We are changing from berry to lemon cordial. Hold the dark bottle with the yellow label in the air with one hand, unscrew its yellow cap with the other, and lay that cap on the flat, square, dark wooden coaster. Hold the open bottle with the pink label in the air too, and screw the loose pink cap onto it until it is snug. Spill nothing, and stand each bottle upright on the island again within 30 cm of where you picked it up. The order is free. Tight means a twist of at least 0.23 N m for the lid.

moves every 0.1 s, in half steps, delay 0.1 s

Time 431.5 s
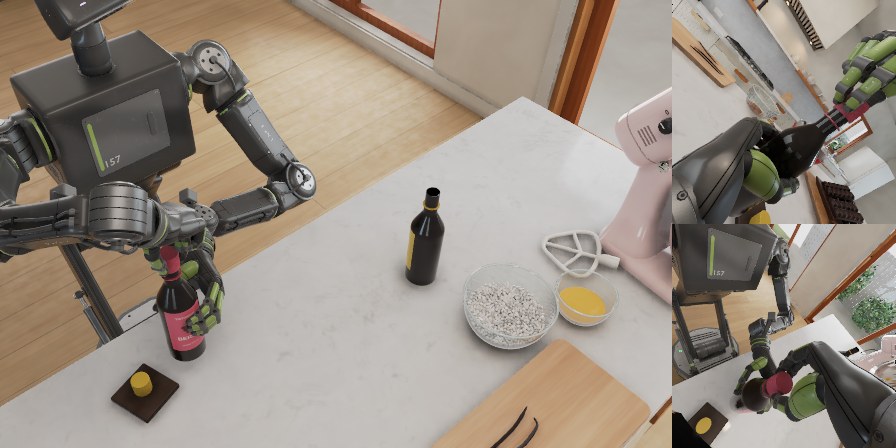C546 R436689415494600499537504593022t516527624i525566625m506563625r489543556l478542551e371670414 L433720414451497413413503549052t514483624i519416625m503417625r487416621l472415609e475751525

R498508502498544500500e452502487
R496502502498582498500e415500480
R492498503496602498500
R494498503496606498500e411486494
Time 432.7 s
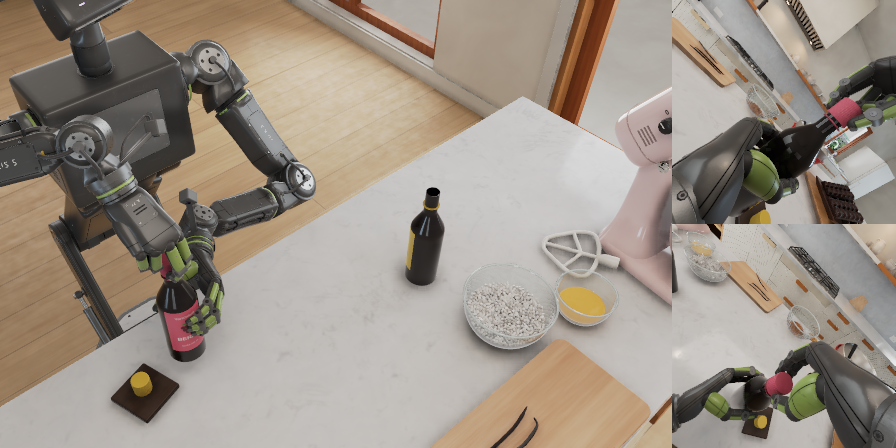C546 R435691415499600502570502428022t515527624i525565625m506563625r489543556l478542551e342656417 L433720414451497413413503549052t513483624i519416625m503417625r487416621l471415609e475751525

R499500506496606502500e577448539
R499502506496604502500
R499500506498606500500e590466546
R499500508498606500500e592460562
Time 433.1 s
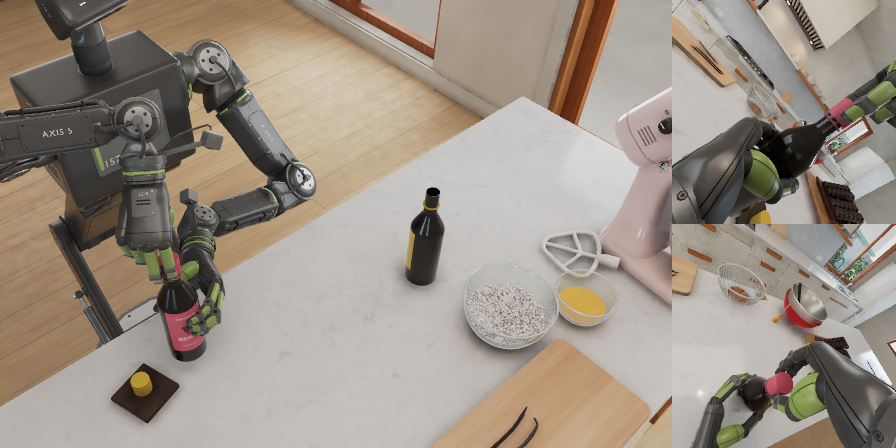C546 R435691415500600500499500400022t515527624i525565625m506563625r489543556l478542551e357645425 L433720414451497413413503549052t513483624i519416625m503417625r487416621l471415609e475751525

R501500508496606502500e593466570
R501498508496606502500e593492554
R503500506496604500500e585514536
R502502504498596500500e578510545
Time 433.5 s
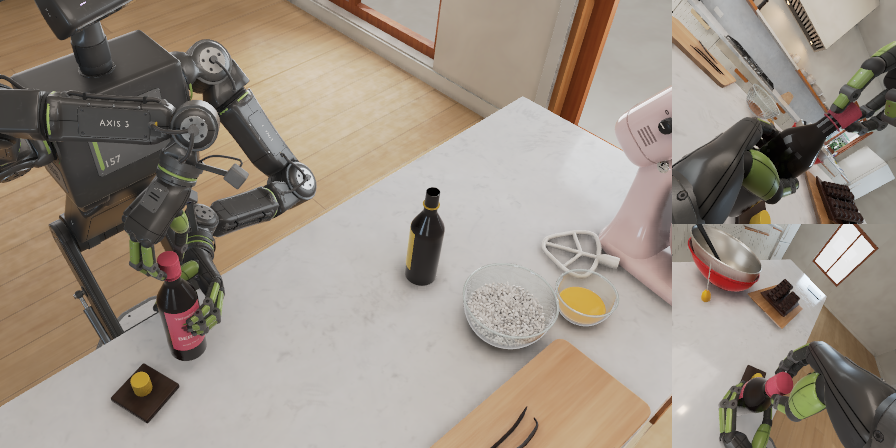C546 R435691416499600498428498431022t515527624i525565625m506563625r489543556l478542551e376638438 L433720415451497413413503549052t513483624i519416625m503417625r487416621l471415609e475750525

R500500504498562500500e553502542
R501498506500522498500
R496498504
R496498502500500500500
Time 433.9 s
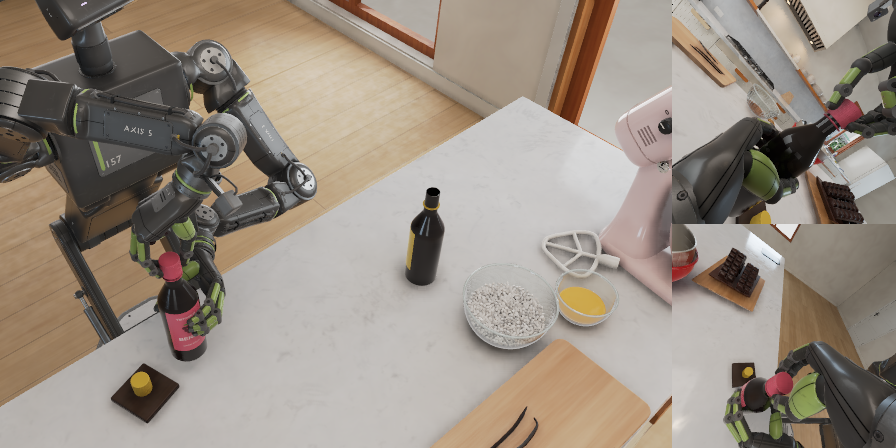C546 R435691416499600498407498462022t515527624i525565625m506563625r489543556l478542551e386639445 L433720415451497413413502549052t513483624i519416625m503417625r487416621l471415609e475750525

Rt506525492i496483494m500492497
Rt502510498i498493498m500497499
Rt500499500i500501500m500501500
Rt500497500i501503500m500503500
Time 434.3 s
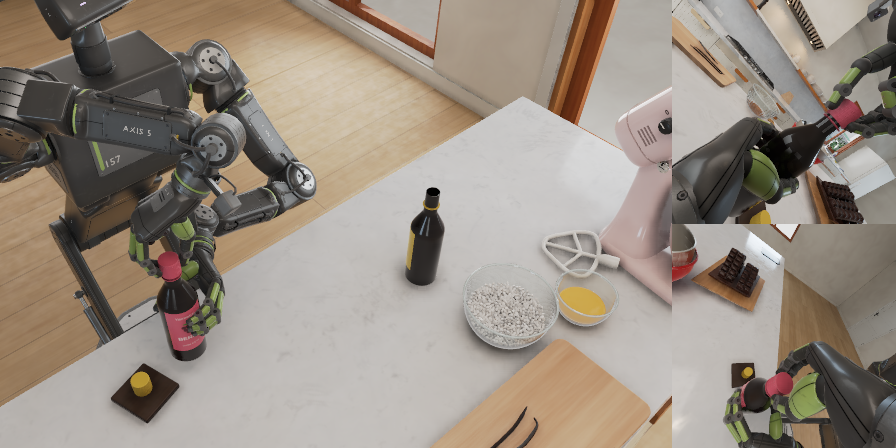C546 R435691416499600497408498462024t515526625i524566625m506564625r489543556l478542551e386639445 L433720414451498413413502549052t513483624i519416625m503417625r487416621l471415609e476750525

Rt500496500i501505500m500505500
Rt500491500i500510500m500511500r500498503l500499503
Rt500493500i499507500m500511500r500498506 Lt504447477r502508499l501503500
Rt501496500m500506500r501498506
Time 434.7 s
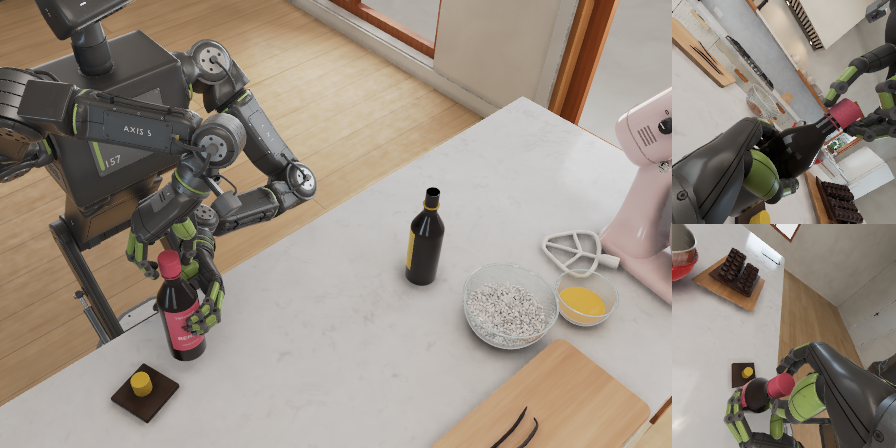C546 R435692416499600497408498462039t514519625i525574625m506572625r490541558l478541553e386639445 L433719415451497413413503549052t513483624i520416625m503417625r487416621l471415609e475750525

Rt501500500r500500502l501498503
Rr500500502l501499503 Ll501505501
R498498502500498500500t500496500i500504500m500504500r500500502
R498498502494478497500l500500502
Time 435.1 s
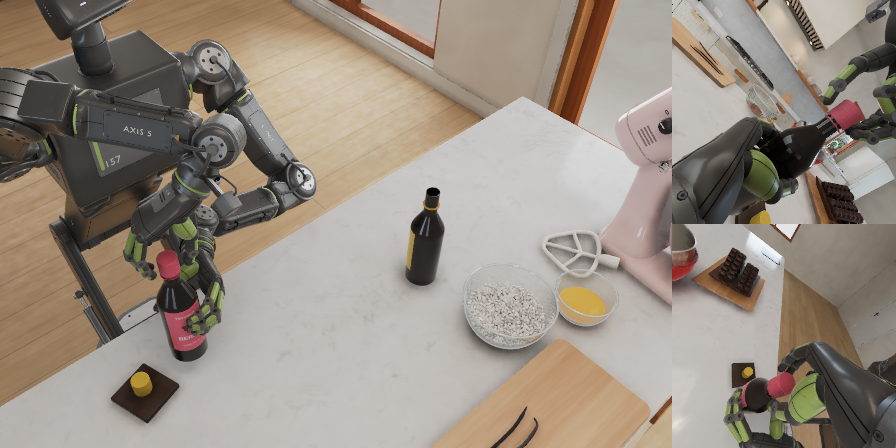C546 R435692416499600497408498462043t515518625i524576625m506576625r490540562l478539557e386639445 L433719415451497413413503549052t512483624i520416625m503416625r487415621l471414609e475750525

R498498502487454489500i500504500r500500502
R496500502480432482500r500500502l500500502e424468485
R495504505477416476500r500500502e398486453
R495506505480410470500l501500501
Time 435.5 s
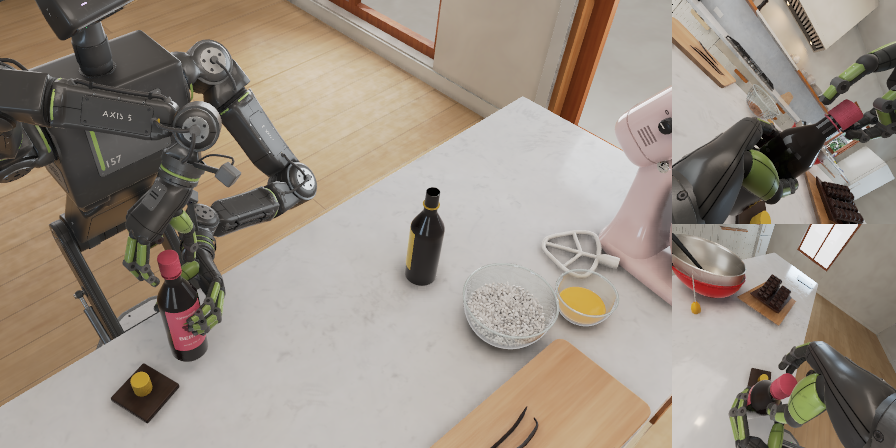C546 R436692415511599488430499429051t515514625i524580625m506580625r490540565l478539559e376634444 L433720415451497413413503549052t512483624i520416625m503416625r487415621l471414609e475751525

R496506502486408465500
R498506504491406461500
R499506508497408460500
R499506508504406461500 Lt506447477
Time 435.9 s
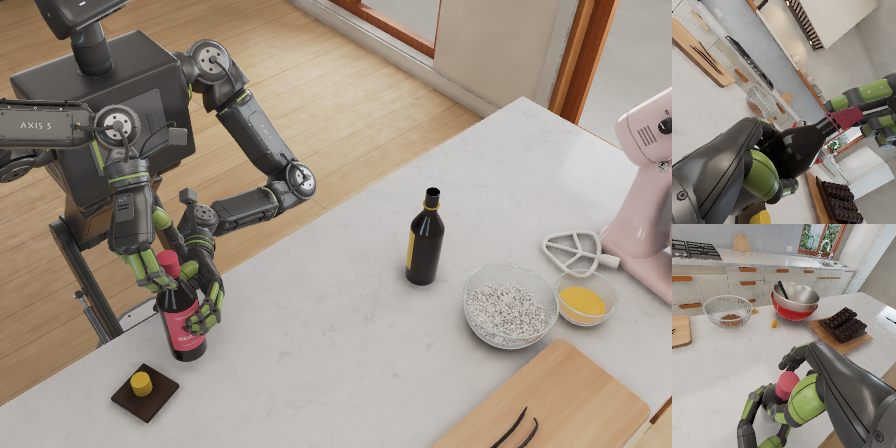C546 R437693416544590498492501400052t515513625i524580625m506580625r490540566l479539559e347637430 L433720415451497413413503549052t512483624i520416625m503416625r487415621l471414609e475750525

R499504508508408463500e379614448
R499502506512420466500e411602466
R498500504515434474500
R502498504516440478500e478594468
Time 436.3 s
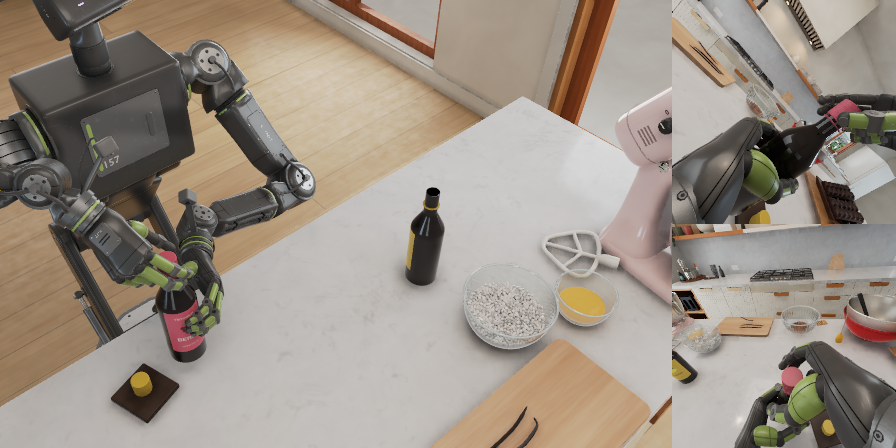C546 R437694418555576536554501416052t515513625i524580625m506580625r490540566l479539559e322659419 L432720414451498413413503549052t512483624i520416625m503416625r487415621l471414609e476751525

R502498502518440480500e502604464
R498500500520440484500
R496500502522440485500
R497498506523440487500 L498494504
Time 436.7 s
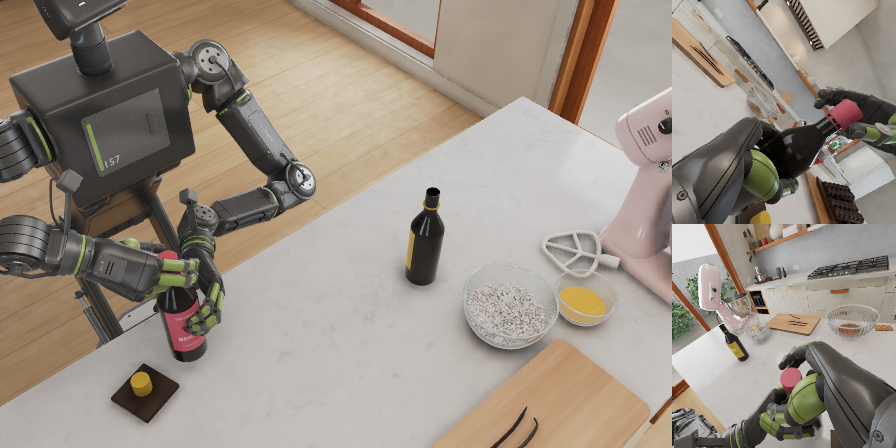C546 R436694419540562567585501448052t515513625i524580625m506580625r490540566l479539559e321678412 L433720414451497413413503549052t512483624i520416625m503416625r487415621l471414609e476750525

R497496506523442487500e564552478
R499496508515462492500 Lt507447477
R499498506506484497500
R499494506
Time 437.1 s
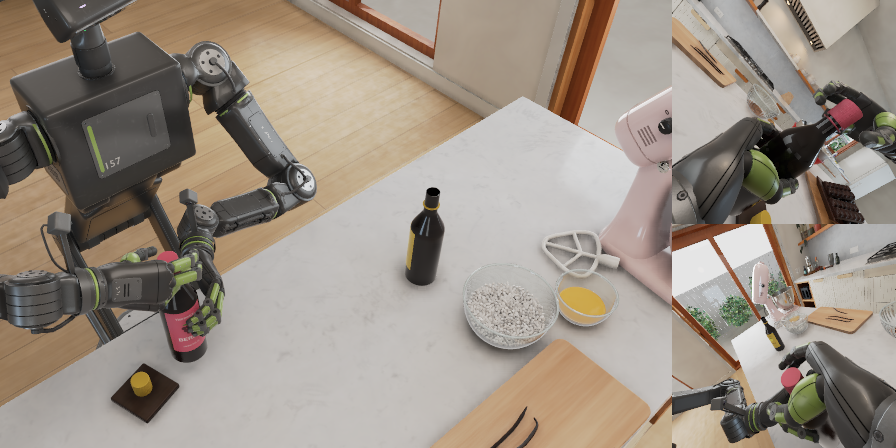C546 R435693420518550585598500479052t515513625i524580625m506580625r490540566l479539559e332688408 L433720414451497413413503549052t513483624i520416625m503416625r487416621l471414609e476751525

hold
hold
hold
R502500504
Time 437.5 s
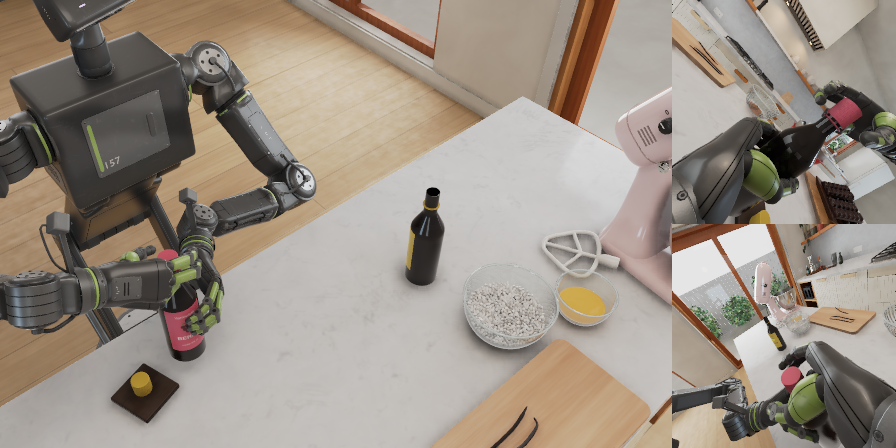C546 R434693421517550585598500480052t515513625i524580625m506580625r490540566l479539559e333688408 L433719415451497413413503549052t513483624i520416625m503417625r487416621l471415609e476751525

R502500504
hold
R500498504
hold
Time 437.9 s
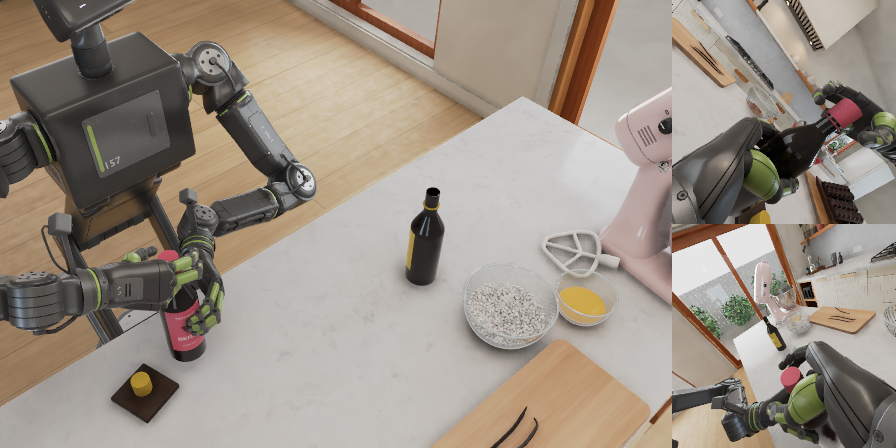C546 R435693421517550585598500480052t515513625i524580625m506580625r490540566l479539559e333688408 L433720414451497413413503549052t513483624i520416625m503417625r487416621l471415609e476751525

hold
R501498508t500502500i500499500
R501498512t501512499i499494500m500495500r500500499l500500499e504512498
Rt502529494i499486498m499487497r500500497l500500498
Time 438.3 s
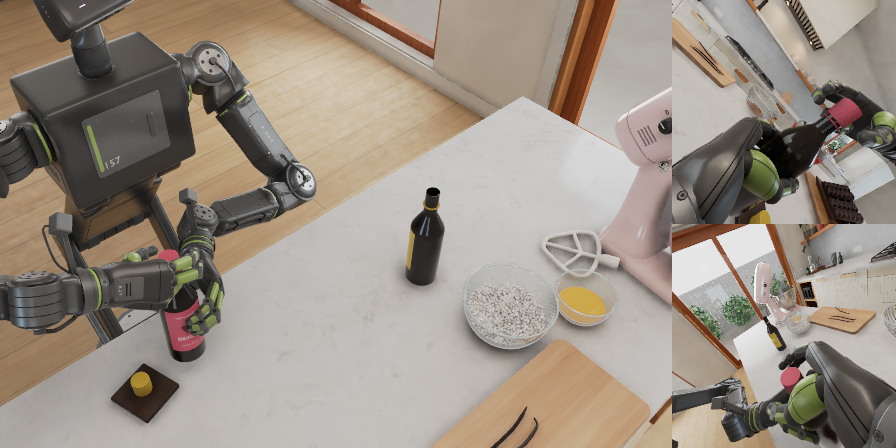C546 R435693421517550585598500480050t515514625i524580625m506580625r490540566l479539559e333688408 L433720415451497413413503549052t513483624i520416625m503417625r487416621l471415609e476751525

Rt504544484i498477495m499477493l500500497
Rt505545477i498474492m499475490r500500497
Rt504530483i498479493m500480493r500500497l501501498
Ri499486495m500484494r500500497l501501498
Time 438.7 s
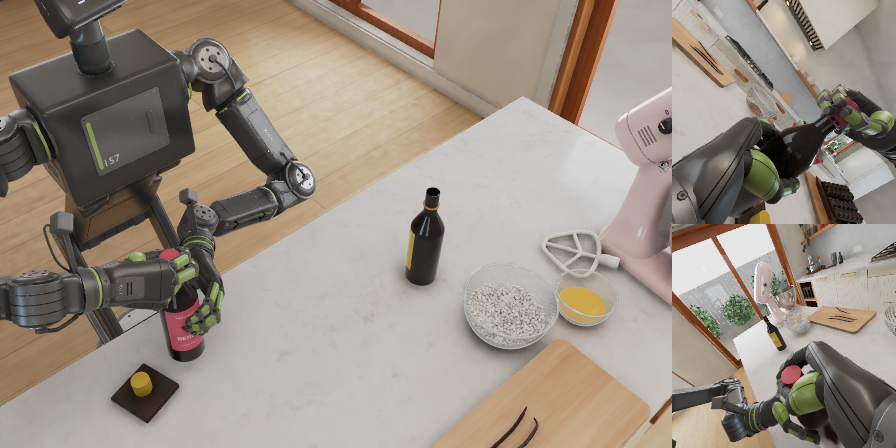C546 R435694421517550585598500480000t518548616i522557621m506560620r490541562l479539556e333690408 L433720415451497413413503549052t514483624i520416625m503417625r488416621l471415609e475750526

Rt503525485i498486495m499485495r500501497l501501498
Rt503528482i498485494m498486494l500500498
R501496506500504500500t504530481i497483494m498486494r500501498l500500498
R503496506500522502500t504531480i498482493m499486493r499501498l500500498
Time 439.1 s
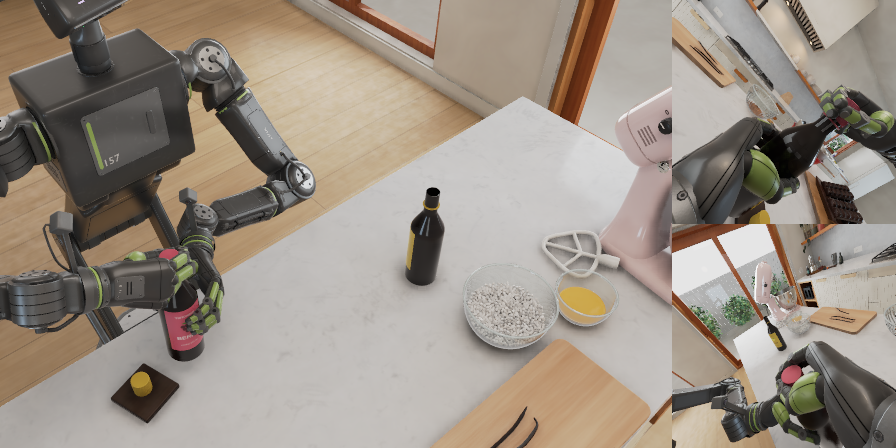C546 R435694421518550585598499480000t518547618i522556622m507555621r490544560l479540554e333690408 L433719415451497413413503549052t514483624i520416625m503417625r488416621l472415609e475750526

R503496506500542502500t504532479i498480491m498486493l500501498
R501496508500550502500t505533478r500499499
R503498508500550502500i500480491r500499499l500501499
R505498507500544500500
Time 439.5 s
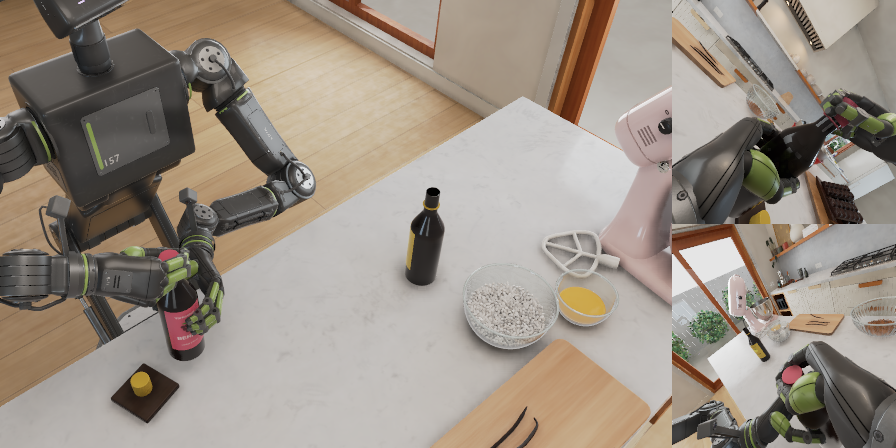C546 R437693421541550576588500452000t518548618i522556623m507553621r490545558l479541552e324688410 L432719415451497413413503549052t514483624i520416625m503417625r488416621l472415609e475750526

R505498507502536500500
R505496505502524502500t505533477i497481491
R503496506502516502500
R501498506502512500500t506534476m498486492r500499499
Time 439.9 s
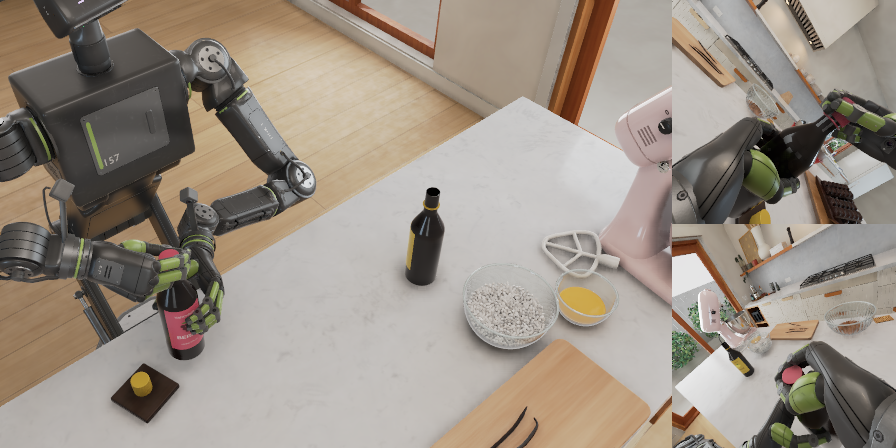C546 R438693421557551565575499434000t518548618i523555623m507553621r489546559l478542551e318684413 L433719415450497413413503550052t514483624i520416625m503417625r488416621l472415609e476750526

R501498506502512500500e493482507
R501498506502512502500
R501496506502514502500
R501496506504514502500
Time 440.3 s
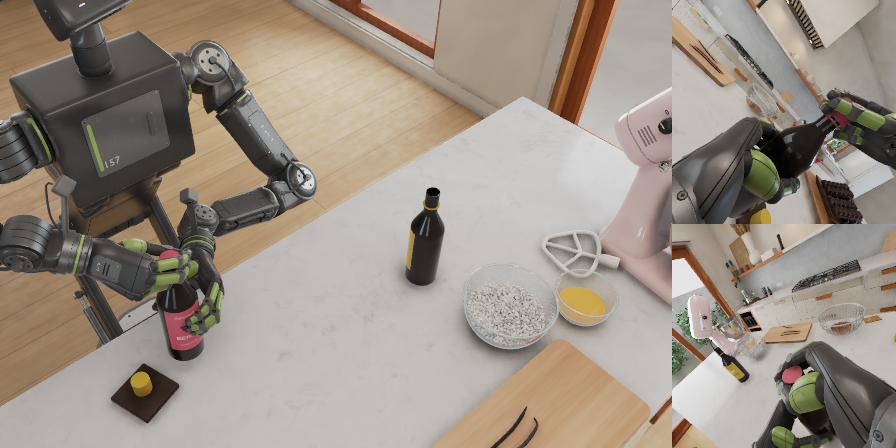C546 R439693421562551560570499428000t518548618i524555623m505553622r490546559l479542551e316681414 L432720415450497413413503550052t514483624i520416625m503417625r488416621l472416609e476751526

R501498506504512502500t507534476i496480491m500485491r500498499 Lt503447476r500507500l501503500
R501498506502512502500
R501498506502512502500
R503498506502514502500
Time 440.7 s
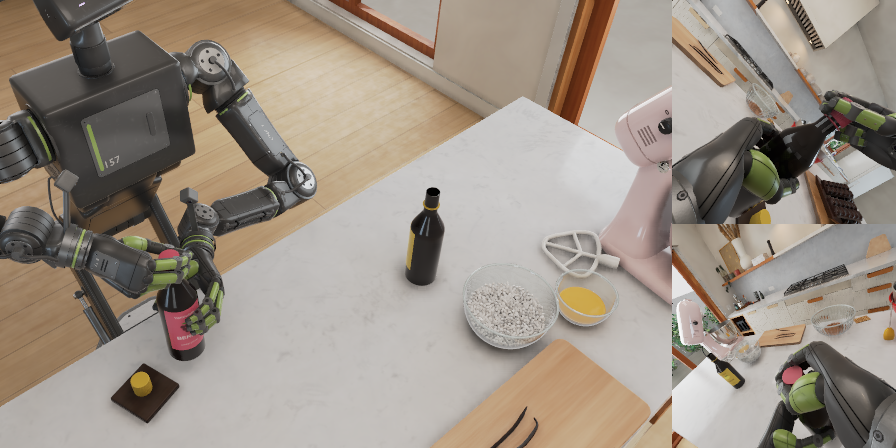C546 R439693420567550555564499423000t517548618i521556624m505553622r490546559l479542551e315679414 L433720415450497413413503550052t513483624i520416625m503417625r487416622l472415609e476750526

R503498506504514502500
R501498506504512502500
R500498504498496500500 L500494504500500500500
Rt508535475
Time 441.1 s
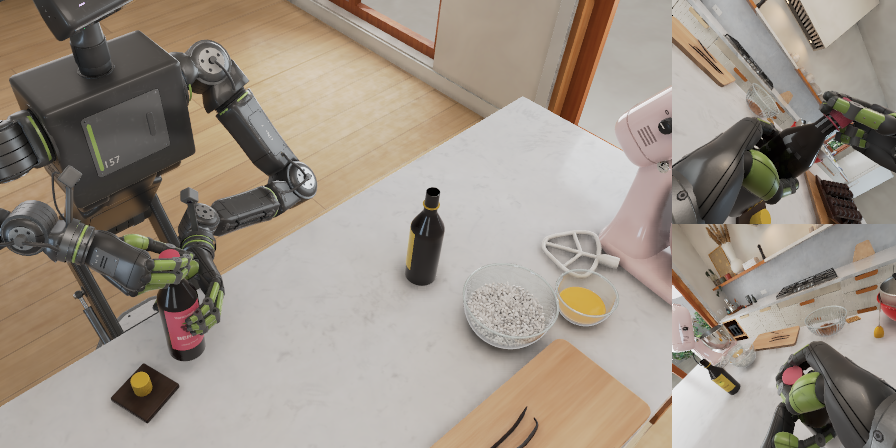C546 R439694421570551551559499420000t517548618i521556624m505552622r490546559l479542551e315678415 L433720415450497414414502550052t513483624i520417625m503417625r487416622l472415609e476750526

R500496504
Ll501505501
hold
R498496504502504502500 L498496502
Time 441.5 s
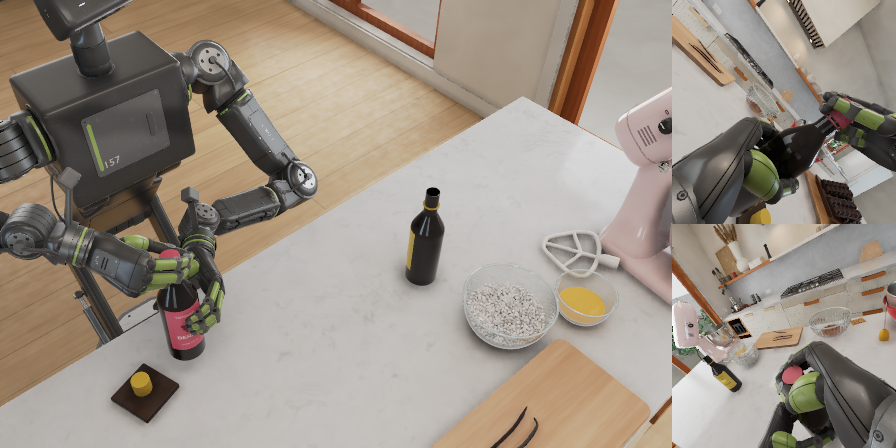C546 R439694420568551552562497422000t519548618i521557624m505552622r490546559l479542551e315679415 L433719415450498414414502550052t513483624i520417625m503417625r487416622l472415609e476750526

R500498504502508502500
R500498504502510502500
R501498506502512502500
R501496506502510500500
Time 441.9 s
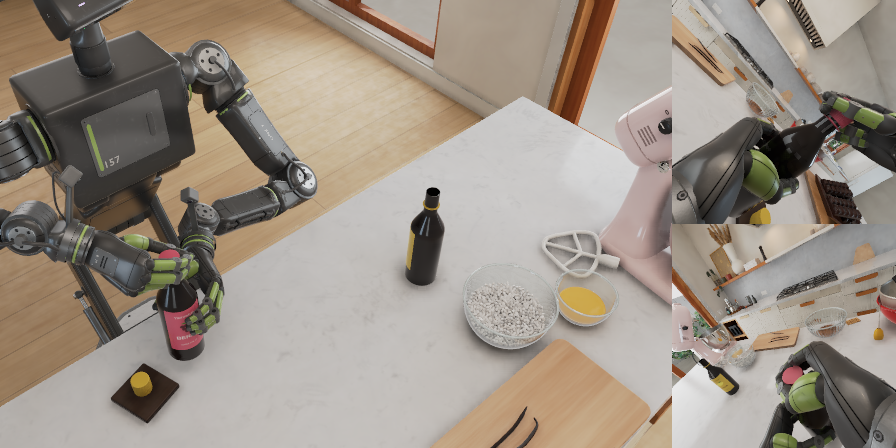C546 R439694420571551549558498419000t519548618i521556624m505552622r490546559l479542551e315678415 L432720415449498414414502551052t513483624i520417625m503417625r487416622l471415609e476750526

hold
hold
Rt505527483i499483493m500490494r500499499
Rt502510495i500494498m500496498r500499500
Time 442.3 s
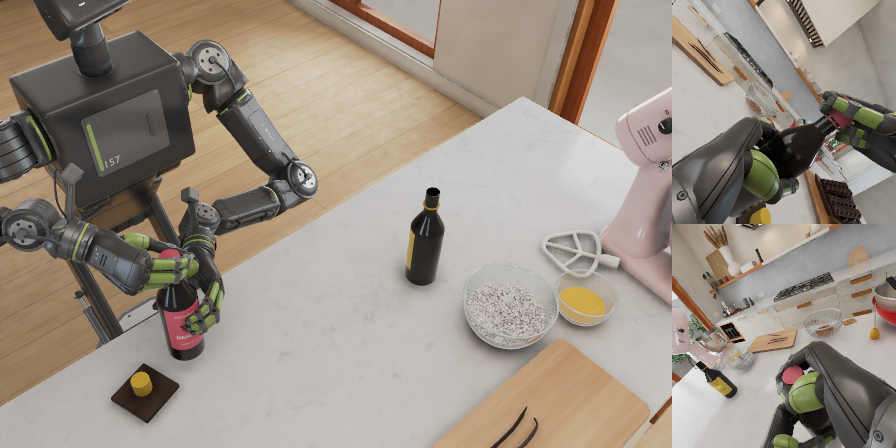C546 R440694420572551547556497417000t518548618i521557624m505552622r490546559l479542551e315678415 L432720415449498414414502551052t513483624i520417625m503417625r487416622l471415609e476750526

Rt500499500i499501500m500501500r500500501
Rt500497500i499503500m500503500r500500501
Rt500496500i499505500m500504500r500499500
Rt499478504i500519501m500520501r500499501l500499501
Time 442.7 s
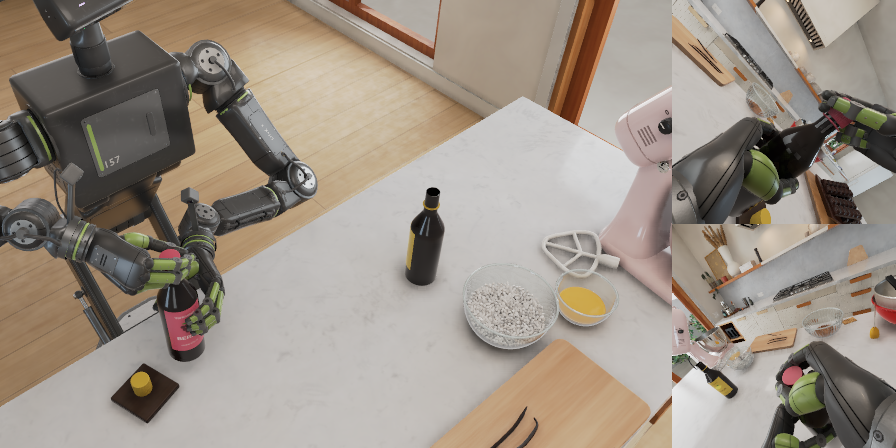C546 R440693420572551547556498417000t518544619i521559624m505555623r490547560l479542551e315678415 L433720415450498414414502550052t513483624i520417625m503417625r487416622l471415609e476750526

Rt498471505i501520501m500525502r500497503l500498505
Rt498478504i502511500m501520501r500494506l500499504
Rt499491502i502502500m501506501l500499503
Rm501498500l500500502
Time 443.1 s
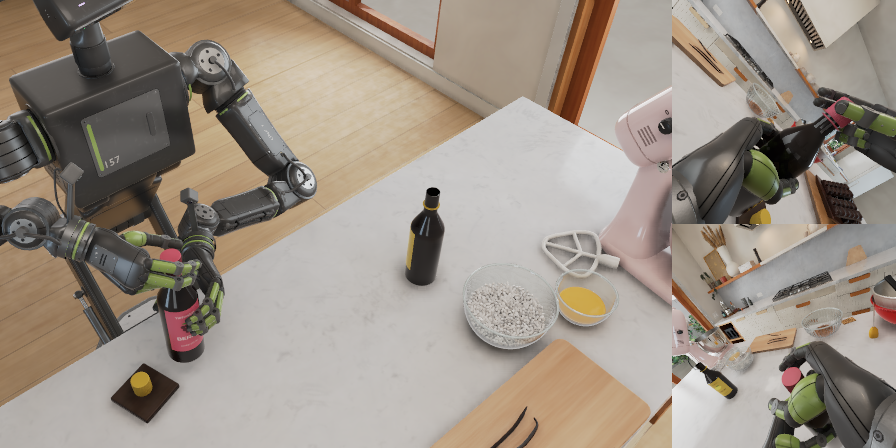C546 R440693420572550547555498417045t516518624i523577625m506579624r490541564l478540555e315678415 L433720415450497413413502550052t513483624i520417625m503417625r487416622l471415609e476750526

R498496502t499495500i501504500m500501500r500498503
R491486493m500503500l500500502
R480474482
R469462473t500498500l500500502
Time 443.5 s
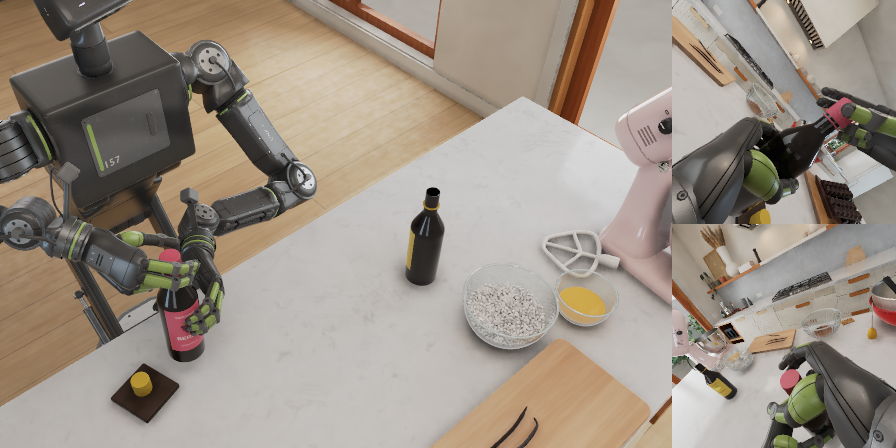C546 R438692419572551547555498417051t515514624i524580625m506580625r490539568l478540558e314678415 L433720415450497413413502550052t512483624i520417625m503417625r487416622l471415609e476751526

R462452466r500501498l501500502
R452450469r500502498
R445452474r500501499
R433456482500496500500
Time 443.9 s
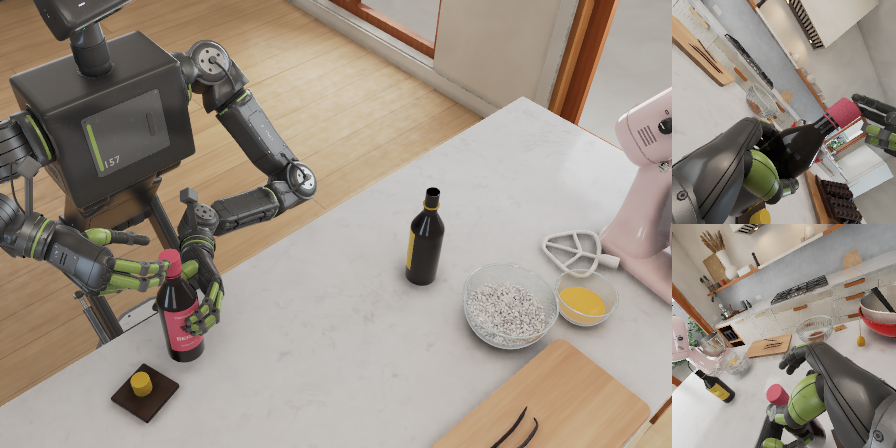C546 R429682411572550547555498417053t515512624i524581625m506581625r490540566l479540560e308680418 L432720415450497413413502550052t512483624i520417625m503417625r487416622l471415609e476750526

R426460488
R435468495500496500500
R449476498498496500500 L503494506
R474486501 L520496520500496500500
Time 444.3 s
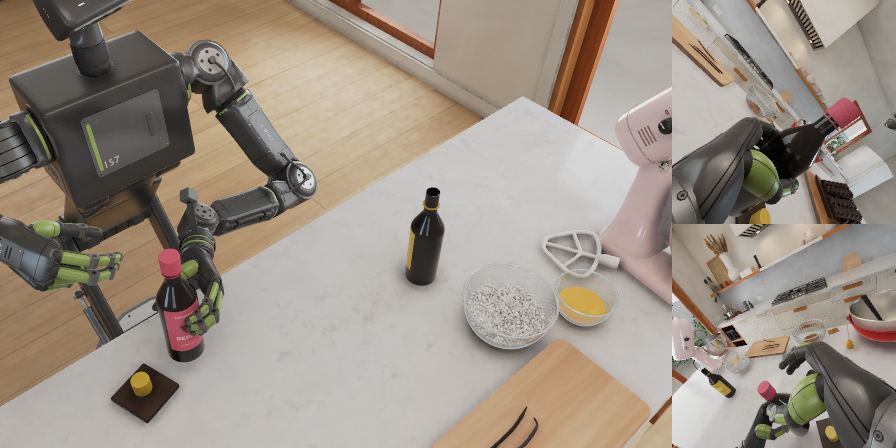C546 R414675408571550549558499418053t515512624i524581625m506581625r490540567l479540560e299684423 L432720415450497413413502550052t512483624i520417625m503417625r487416622l471415609e476750526

L541498538500490500500
R503496506 L559500556500486500500
L568500567500484498500t506447477r501508499l501504501
L570500568500482498500
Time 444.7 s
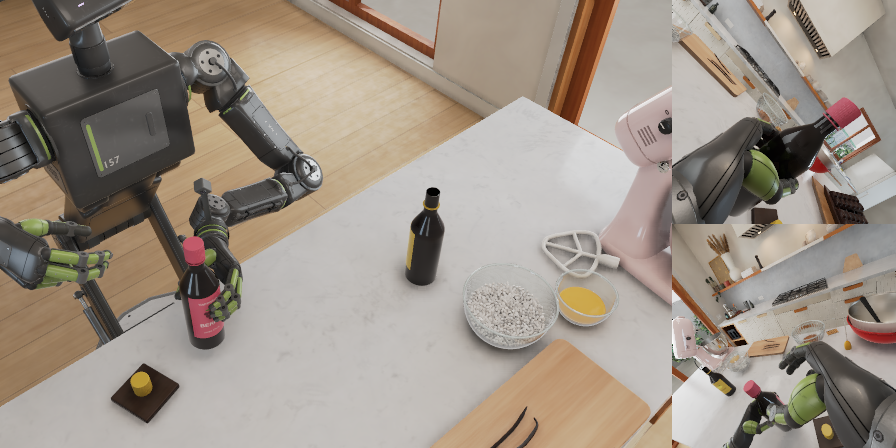C546 R412674408571551549558498419053t515512624i524581625m506581625r490540567l479540560e298685424 L443720423457498410410502543052t512483624i520417625m503417625r487416622l471415609e479751533

L570500568500482500500
L570500566500482500500l501503500
L574500568500482500500
L572500568500482500500
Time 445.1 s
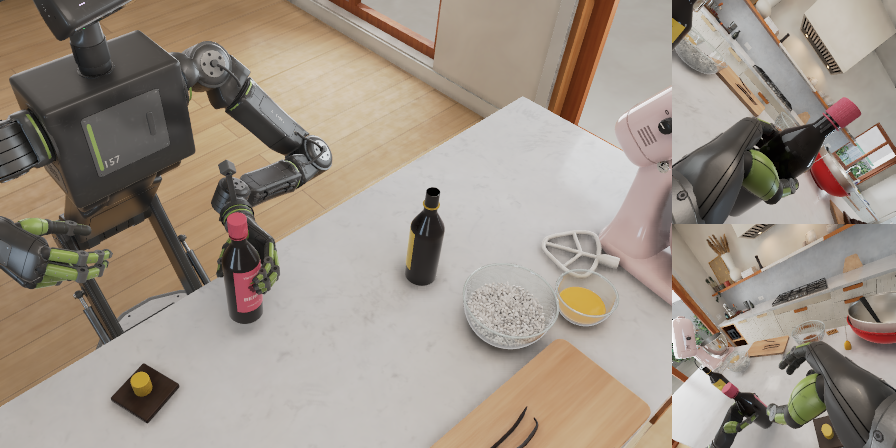C546 R412674408571551549558498419053t515512624i524581625m506581625r490540567l479540560e297685424 L459721438470498405405503530052t512483624i520417625m503417625r487416622l471415609e485751549

R500498504 L572500568500482500500l501504501
L572500568500482498500
L574502568500480498500
L572502568500480500500
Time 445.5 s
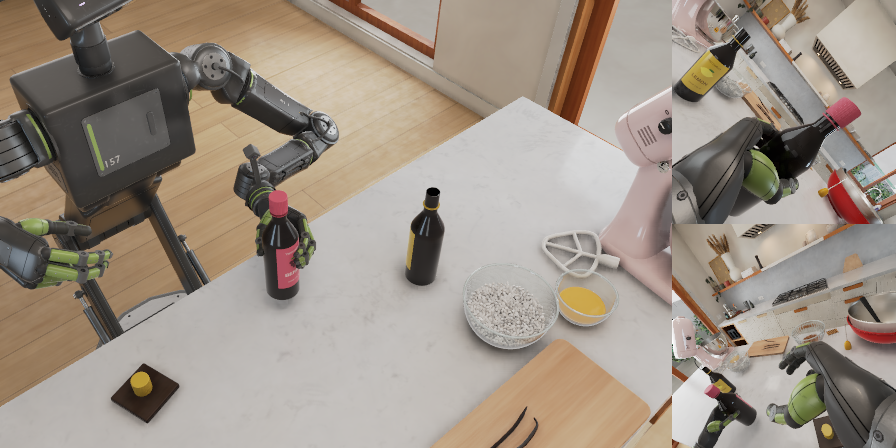C546 R412674408571551549558498419053t515512624i524581625m506581625r490540567l479540560e297685424 L475723452483499401402503517052t512483624i520417625m503417625r487416622l471415609e489747567

L572500568500482500500
L572500566500482500500
L572500566500482498500
L572500566500482498500
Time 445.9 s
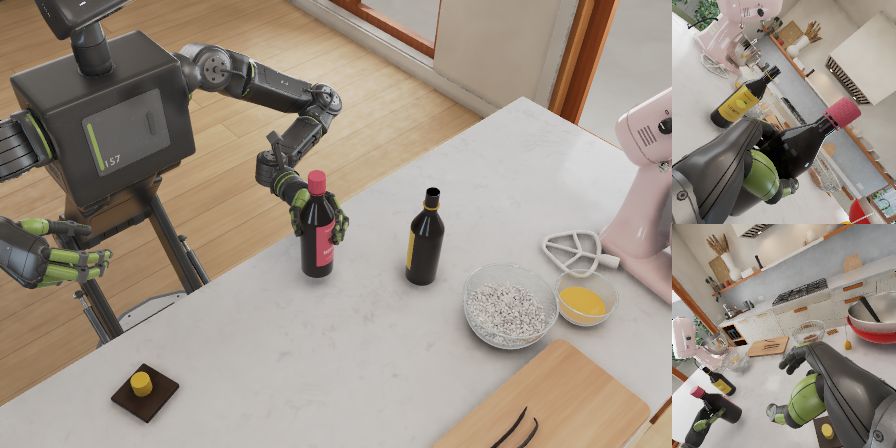C546 R412674408571551549558498419053t515512624i524581625m506581625r490540567l479540560e297685424 L492724466497499400400503503052t512483624i520417625m503417625r487416622l471415609e491738583

L572502566500482500500
L572502564500482500500
L572500566500480500500
L570500566500480498500
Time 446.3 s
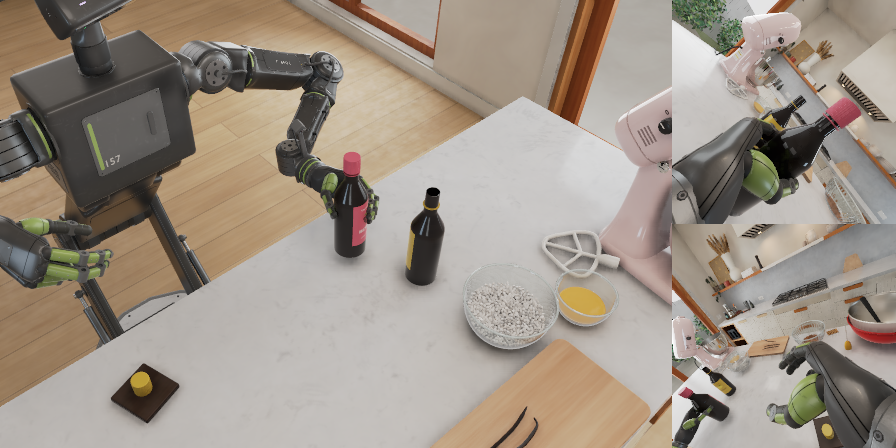C546 R412674408571551549558498419053t515512624i524581625m506581625r490540567l479540560e297685424 L508725481510499401401503490052t512483624i520417625m503417625r487416622l471415609e491724597

L570500566500482498500
L572500566500482500500
L570500562500482500500
L561506557500484500500t507447477l501503500
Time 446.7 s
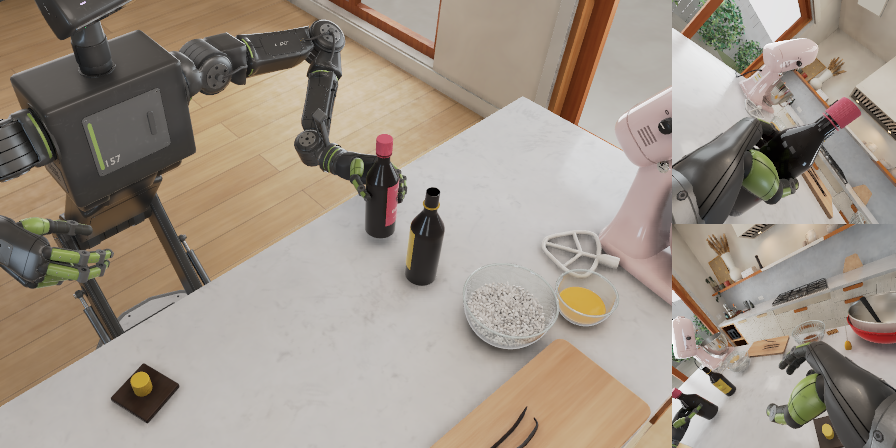C546 R412674408571551549558498419053t515512624i524581625m506581625r490540567l479540560e298685424 L525726495524499403403503476052t512483624i520417625m503417625r487416622l471415609e492708604

L552514548500486500500
L530524529502490500500
L509526511l501504501
L498524502
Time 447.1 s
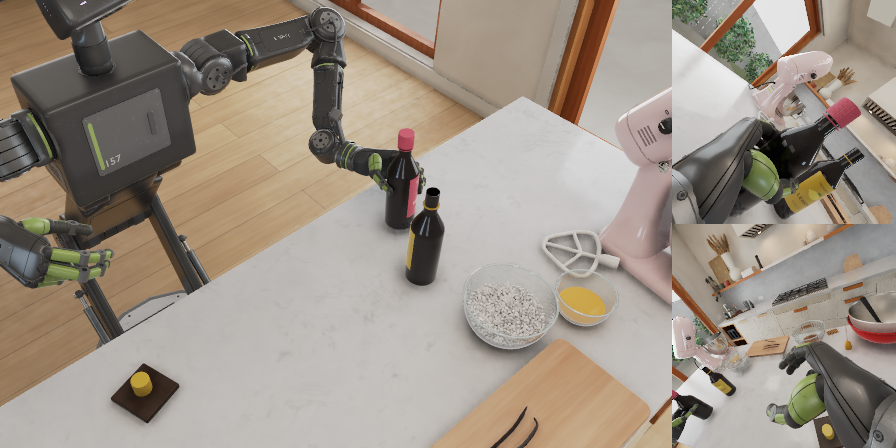C546 R412674408571551549558498419053t515512624i524581625m506581625r490540567l479540560e298685424 L535731503532499405405503468052t513483624i520416625m503417625r487416622l472415609e492700606

L496518500
hold
L496506502l500503500
L496506504
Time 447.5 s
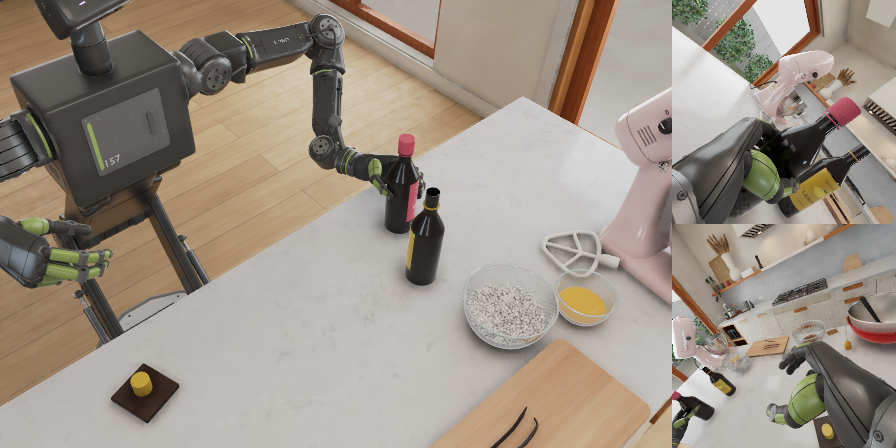C546 R412674408571551549558498419053t515512624i524581625m506581625r490540567l479540560e298685424 L535734503532498405405504468052t515483624i520416625m504417625r487416622l472415609e492704605

hold
hold
Lr501508499l500504501
R498498500
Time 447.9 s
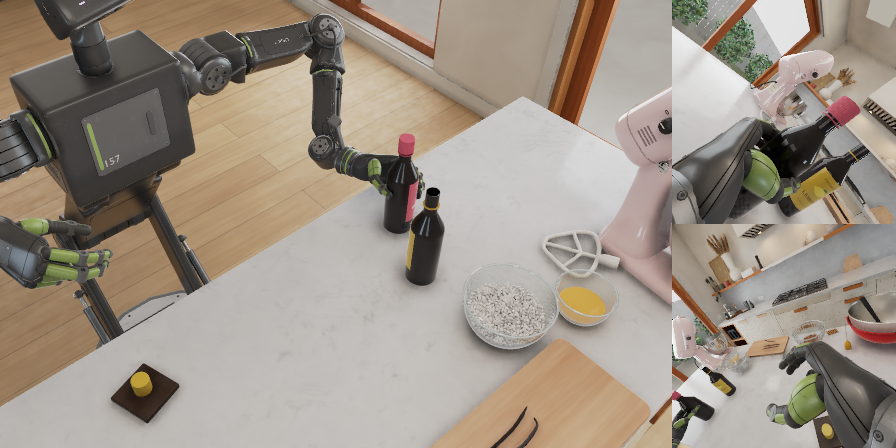C546 R412674408571551549558498419053t515512624i524581625m506581625r490540567l479540560e298685424 L535734503532498405405504468052t516484624i520416625m504417625r487417622l472416609e492704605

hold
R498496500 Lt502447477l500502500
hold
hold
